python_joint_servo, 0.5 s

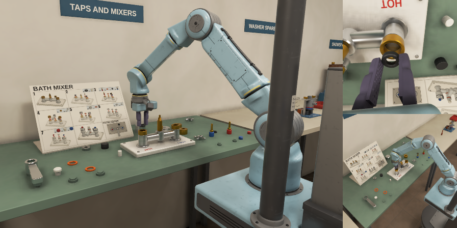R joints -15 37 7 94 -21 58 1, 574 183 123, 0 0 -100, -14 99 0, 24. Torso joints 531. Base. Camera -388 697 397, 80 -56 -21, -57 -82 1
arm.servo_j([-0.255, 0.644, 0.130, 1.633, -0.375, 1.017, 0.010])
arm.gripper.move(0.024)
torso.move(0.531)
base.move(0.000, 0.000, 0.000)

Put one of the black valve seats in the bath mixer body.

arm.servo_j([-0.257, 0.671, 0.127, 1.648, -0.365, 0.967, 0.029])
arm.gripper.move(0.019)
